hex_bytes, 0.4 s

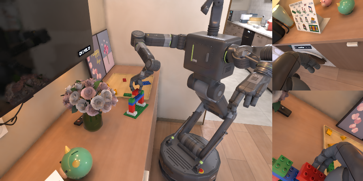R -1 538 1005, 0 100 0, -87 0 50, 25, tips 15 26 124, 24 66 125, 6 66 125, -10 43 55, -22 42 51. L 392 364 546, 0 100 0, 84 0 54, 77, tips 15 0 124, 24 -93 126, 6 -93 125, -10 -40 66, -21 -39 60. Base. Camera 692, 0 47 88, 100 0 0

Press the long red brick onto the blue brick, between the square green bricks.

8117EB92A7E882F7D6E43800800800800800800800800800800800800800800800800800800800800800321800800800800800800800800800800800800800800800800800800
